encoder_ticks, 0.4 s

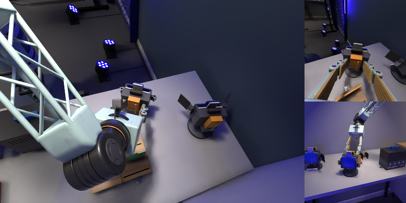R joints 65 60 67 38 84 -138, 577 -688 137, 39 61 -69, 85 -53 0, 66. Torso joints 153. Camera 491 -982 714, 25 44 -86, 94 -34 10
2789,2730,2813,2480,3006,479,66,153

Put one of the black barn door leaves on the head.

2795,2723,2788,2458,3029,490,66,153
